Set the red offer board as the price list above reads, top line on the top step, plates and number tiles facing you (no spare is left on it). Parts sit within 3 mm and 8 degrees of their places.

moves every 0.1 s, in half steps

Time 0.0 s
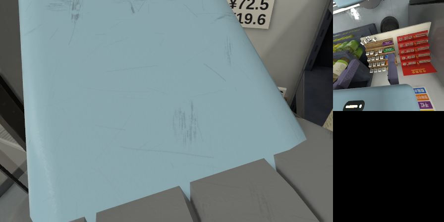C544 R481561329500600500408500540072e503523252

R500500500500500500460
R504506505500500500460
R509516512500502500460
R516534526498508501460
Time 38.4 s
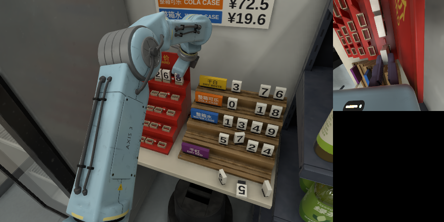C544 R502622426472593521540491591011e480553345

hold
hold
R500502500500500500510
R500502500500500500509
hold
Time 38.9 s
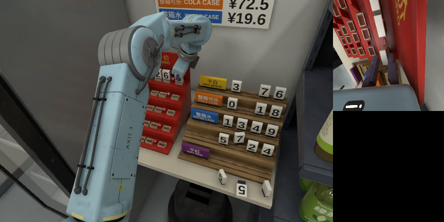C544 R502622426472593521540491591020e480553345

hold
R500496500
R501492502
R501484502
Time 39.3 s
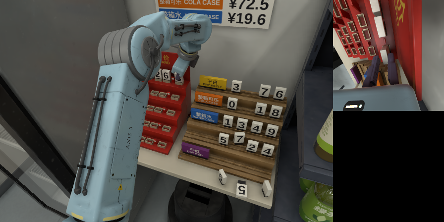C544 R502621426472593521540491591020e480553345

R502476499
R511472494498500501500
R528474490
R551480483496500501500
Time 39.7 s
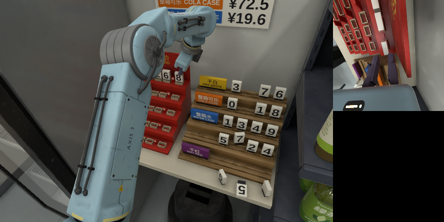C544 R506615424471594520540492591020e481552344

R577486471493500503500
R590490466491500503500
R590492466493500503500
R572494471494500502500
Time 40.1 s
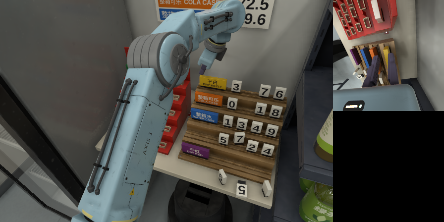C544 R525613417469594515540498592020e493556343

R554500480494500502500
R534508487
R517516494
R509512497
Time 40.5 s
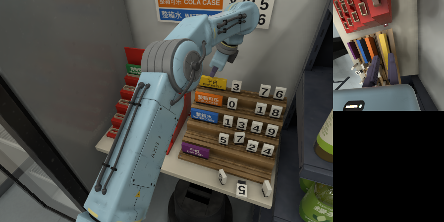C544 R532615414469594513540501592020e499560343

R504508499
hold
hold
hold
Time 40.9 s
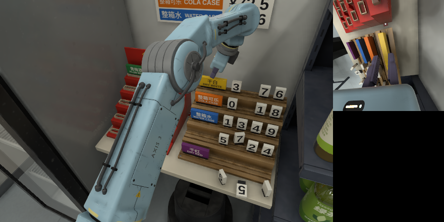C544 R532615414469594513540501592020e500560343

R501512502
R498524501
R498532501
R499530498
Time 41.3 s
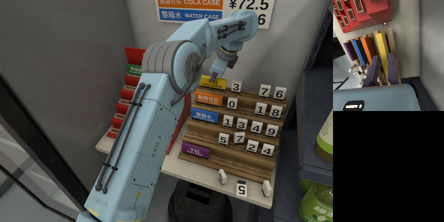C544 R532621414469594513540501592020e499561343

R499526496
R499516496500500500487
R499508496
hold
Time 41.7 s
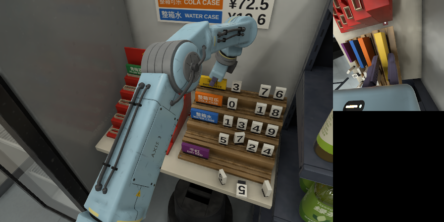C544 R531624414469594513540501592020e499561343

hold
hold
hold
hold
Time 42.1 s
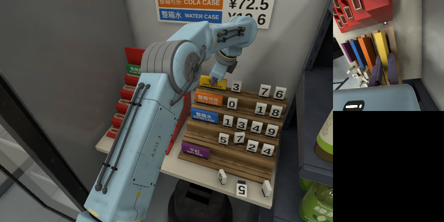C544 R531624414469594513540501592011e499561343

hold
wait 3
R500498500
R500496500
R500488500
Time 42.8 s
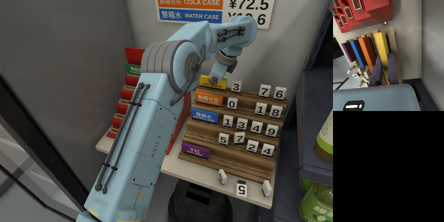C544 R531623414469594513540501592011e499560343

R498478501
R484468502
R465460503
R434458506
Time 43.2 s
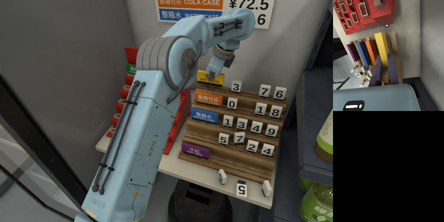C544 R528617414469594513540500592011e496557342

R407462507
R387468512e421456493
R382474514
R378484518
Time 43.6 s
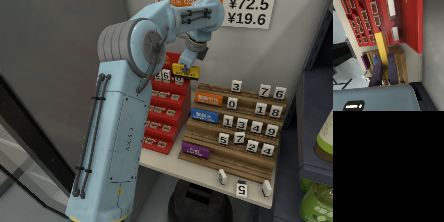C544 R504610417469594513540501592011e480547340

R381494523
R382506531
R384518537
R386528543
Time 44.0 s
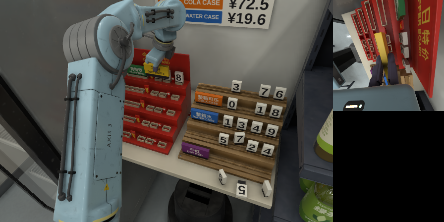C544 R478611423469594513540501592011e466546342

R391536545
R407546541
R422552536
R449548523
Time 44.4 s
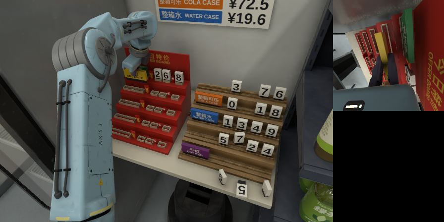C544 R457621432469594513540501592011e456554348

R474540512
R491532503
R496524501
R497514499
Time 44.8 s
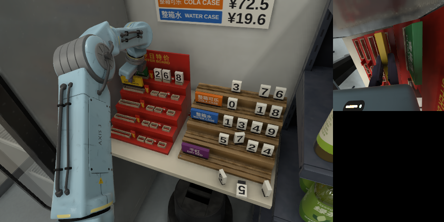C544 R453628434469594513540501592011e454558350

R500504500
hold
hold
R502504499
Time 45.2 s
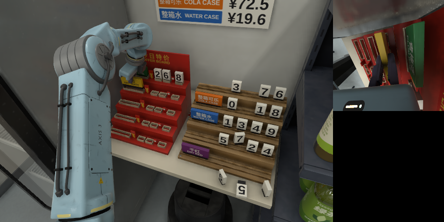C544 R453629434469594513540501592011e454558350

R500508500
R500512500
R500514500
R500514500
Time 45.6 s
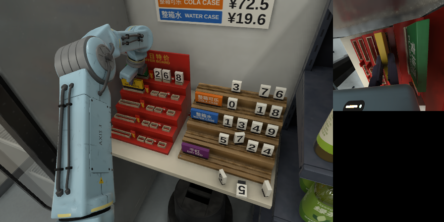C544 R453631434469594513540501592011e454559351

R500512500
hold
R500502500
hold
hold
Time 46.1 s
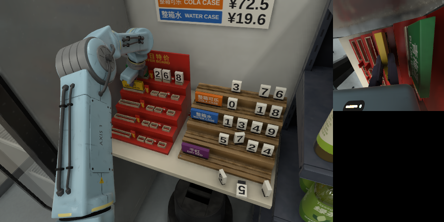C544 R453633434469594513540501592011e454560351

R500500500500500500510
R500500500500500500509
hold
hold
